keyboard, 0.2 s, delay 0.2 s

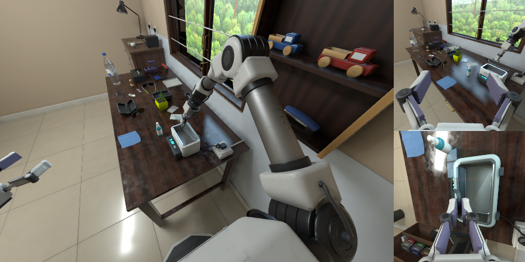R -74 526 588, -44 90 4, 82 38 44, 8. L -469 335 213, 22 7 97, 97 2 -22, 96. Camera 742, 0 72 69, 100 0 0

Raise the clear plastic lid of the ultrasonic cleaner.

R> d29 r5 w15 z5
